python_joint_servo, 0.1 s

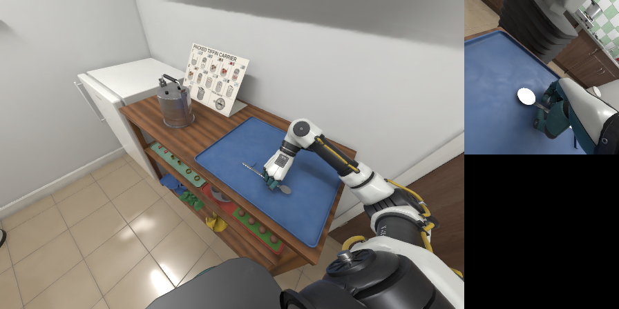R joints 14 65 114 107 -105 -83, 343 -348 0, 0 0 -100, -44 90 0, 7, tips 17 31 107, 18 63 108, 6 43 74, -10 40 66, -21 39 60. Torso joints 233. Base. Head -25 40. Camera 134 -41 508, 60 -32 -73, -42 -91 6
arm.servo_j([0.247, 1.129, 1.998, 1.874, -1.826, -1.441])
arm.gripper.move(0.007)
arm.move_thumb(0.017, 0.031, 0.107)
arm.move_index(0.018, 0.063, 0.108)
arm.move_middle(0.006, 0.043, 0.074)
arm.move_ring(-0.010, 0.040, 0.066)
arm.move_little(-0.021, 0.039, 0.060)
torso.move(0.233)
base.move(0.000, 0.000, 0.000)
head.move(-0.439, 0.699)

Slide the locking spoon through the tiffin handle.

arm.servo_j([0.247, 1.127, 1.998, 1.872, -1.826, -1.442])
arm.gripper.move(0.003)
arm.move_thumb(0.017, 0.036, 0.107)
arm.move_index(0.018, 0.058, 0.108)
